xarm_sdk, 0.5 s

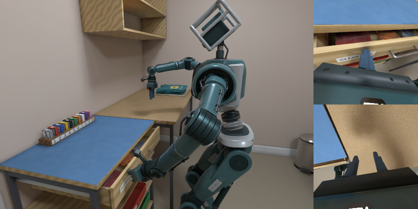R 509 -360 948, 1 0 -100, -1 -100 0, 43. L 398 342 760, 78 -38 -49, -43 -90 1, 0. Base. Camera 56 1050 1303, 27 -92 -27, -96 -28 -2
right.set_servo_cartesian([508.7, -360.0, 947.7, -179.8, -0.3, -0.8])
right.set_gripper_position(329)
left.set_servo_cartesian([397.6, 342.4, 760.3, 179.3, -60.4, -24.9])
left.set_gripper_position(0)
base.move(0.0, 0.0, 0.0)

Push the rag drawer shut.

right.set_servo_cartesian([509.5, -359.9, 947.2, -179.8, -0.3, -0.8])
left.set_servo_cartesian([412.3, 342.7, 759.3, 179.4, -60.5, -24.8])
